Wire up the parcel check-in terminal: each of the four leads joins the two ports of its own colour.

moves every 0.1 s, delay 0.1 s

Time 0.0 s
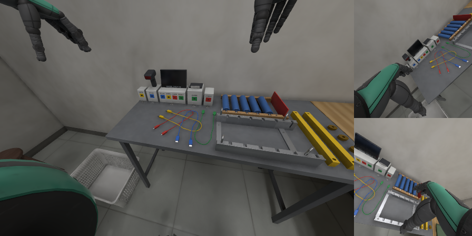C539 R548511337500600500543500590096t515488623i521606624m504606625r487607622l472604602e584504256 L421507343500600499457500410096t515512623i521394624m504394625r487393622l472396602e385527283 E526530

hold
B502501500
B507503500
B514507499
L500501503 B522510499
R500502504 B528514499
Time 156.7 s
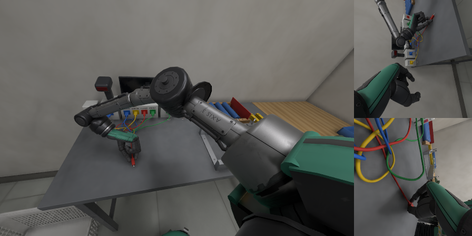C539 R467608317527580446592496540001t514535625i516559626m506544574r490540566l479539559e502531314 L386570286451577541437500423019t515477624i515429626m506456574r490460566l479461559e389538166 E464531

Rt503516494i503485494m500500497r500500497l501500497
Rt502512496i502489496r500500497l501501497
Rt501510497i501491497m500500497r500500497l501501497
R501500500m500500497r500500497
R504496500500497500500t501509497i501492497m500500497r500500497l500500498
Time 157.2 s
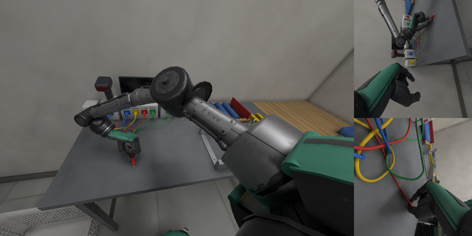C539 R467609317527580446592496540000t514536625i516558625m506544571r490540563l479540556e503531314 L386570286451577541436500423019t515477624i515429626m506456574r490460566l479461559e389538166 E464531

R508491501500493500500t502509497m500500497r500500497l500500498
R510489501500489500500m500500497l500500498
R510491501500485500500m500500497r500501497l500501498
R512491503500480500500e506480501
R514490505500476501500t501509497m500500497l500501498
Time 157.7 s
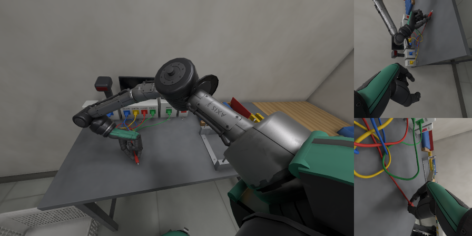C539 R471605317534580451585496552000t514536624i516559625m506544566r491540559l479540553e505526316 L386570286451577541436500423019t515477624i515429626m506456574r490460566l479461559e389538166 E464531

R517489507500474501500t501510497i502490497r499501499
R518490508500473500500t501512496i502488496m500501498
R520491510501473500500t501514495i502486495r499501499e520485508
R520492511501473500500t502516494i502484494r500502499e524486509
R521493512500473501500t502518493i503483493
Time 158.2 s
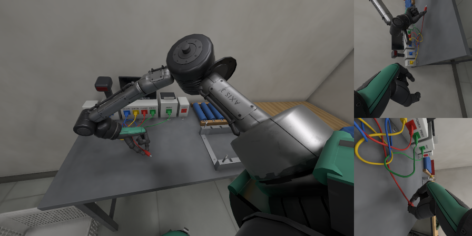C539 R480600322552580470554497584000t514537624i516558625m507545563r490542557l478541551e512515318 L386570286451577541436500423019t515477624i515429626m506456574r490460566l479461559e389538166 E464531

R522493513500473501500t503519493i504481492
R523494514500473501500
R523495515501474500500
R523496517500474500500i500481492
R524496518500473500500e545494507
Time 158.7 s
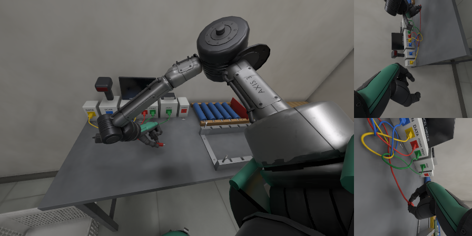C539 R492598330559581497509498600000t514538624i520558625m507545563r490543556l478541551e527506321 L386570286451577541436500423019t515477624i515429626m506456574r490460566l479461559e389538166 E464531

R524496518500473500500t504516494i499483493e556505510
R525497519501473501500t505519493i502481492e564513508
R525497520501474501500e568514502
R525499520501473500500e574522496
R524499521501473500500t502519493e580529487
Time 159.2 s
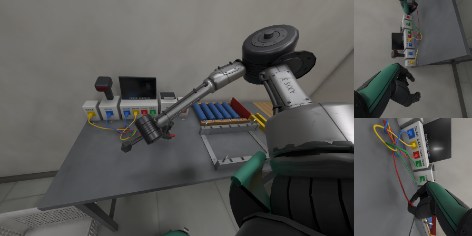C540 R504596341554581523462498593000t515537624i516558625m507545563r490543556l478541551e556508324 L386570286451577541436500423019t515477624i515429626m506456574r490460566l479461559e389538166 E464531

R523498522501473500500e585537476
R523499522501473500500e583549464
R523499523501473500500e576557451
R522500523501474500500e562556445
R522500523501474500500e546545447
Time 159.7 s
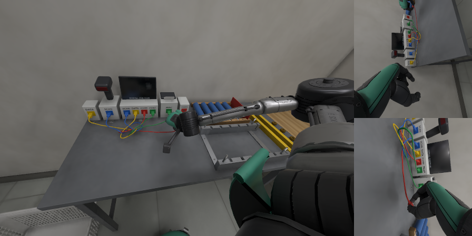C540 R514596352537581544424500565000t515537624i516558625m507545563r490543556l478541551e596528310 L386570286451577541436500423019t515477624i515429626m506456574r490460566l479461559e389538166 E464531

R521501523501473500500e531528454
R522503524501473499500e522510465
R518501524500474500500e512501479
R516502523500474500500e507494490
R514501522500475500500e503489499
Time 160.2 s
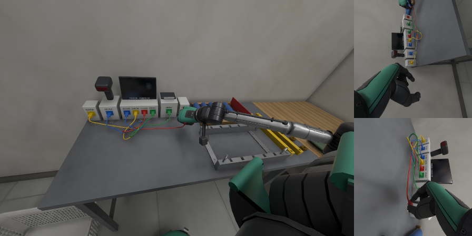C539 R523598363514582556403501523000t516537624i516559625m507545563r490543556l478541551e612541290 L386570286451577541436500423019t515477624i515429626m506456574r490460566l479461559e389538166 E464531

R512502521500477500500t500518493
R508501520500480500500t499515495i503483494
R506501519501484500500t499513495i503485494
R503502518501489500500t498511496i502486495m500500499
R502503517501493500500t498507498i502489497
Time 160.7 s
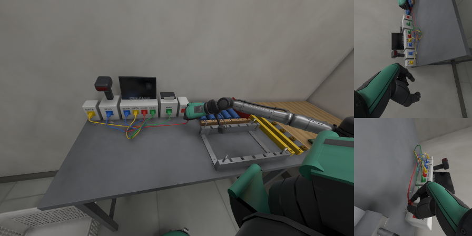C540 R527599373491582556401500484000t516538624i516559625m507545563r490543556l478541551e611538293 L386570286451577541436500423019t515477624i515429626m506456574r490460566l479461559e389538166 E464531

R500502514t497506498
R499500510i502488496
R499500505
hold
hold
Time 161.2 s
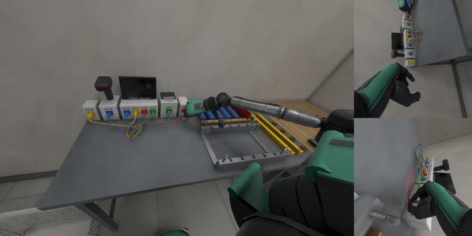C540 R526599379487582556402500478000t515537624i516560626m507545562r490543556l478541551e607537298 L386570286451577540437500423019t515477624i515429626m506456574r490460566l479461559e389538166 E464531

Rt498508497i502488496
Rt498512496i503485494m500500501
R501499499499497499500t498513495i503483493
R500499498499494499500t498515495i503481493
R499499497499490499500t499517494i503480492
R499501496498488499500t498511497i502485495
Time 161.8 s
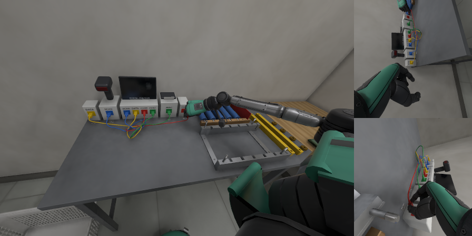C540 R526599378486582555403500474000t515537624i516559625m507545563r490543556l478541551e607536298 L386570286451577541436500423019t515477624i515429626m506456574r490460566l479461559e389538166 E464531

R499500496498489499500t498508497i502487495
R498500496498490499500t498506498i502488496
R499499497499492500500
R499499498499495500500
R500500501
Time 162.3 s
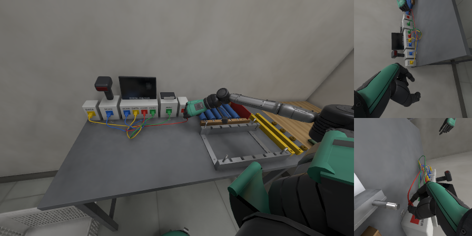C540 R525599376477584550410500457000t514537624i516559625m507545563r490543556l478541551e605536301 L386570286451577541436500423019t515477624i515429626m506456574r490460566l479461559e389538166 E464531

R500500503500499500500
R500500503
R499500503
hold
hold
